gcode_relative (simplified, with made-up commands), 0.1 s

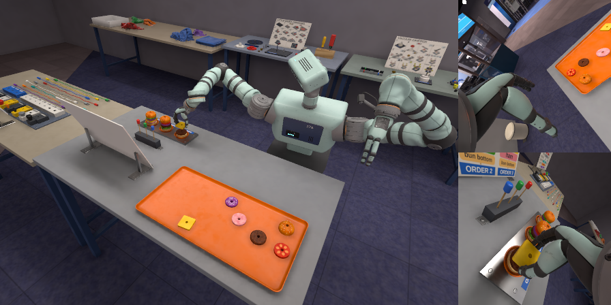R 311 -581 94, 0 0 -100, -8 -100 0, 47, tips 13 9 105, 18 69 105, 4 69 106. L 482 242 331, 0 0 -100, -100 0 0, 81, tips 13 10 103, 18 -89 104, 3 -90 105. Base. Camera 1229 124 782, -72 -33 -61, -45 89 4

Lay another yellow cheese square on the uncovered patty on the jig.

T1 G91 G1 X-1.6 Y-1.9 Z-2.3 A0.0 B0.0 C0.0 S32.4
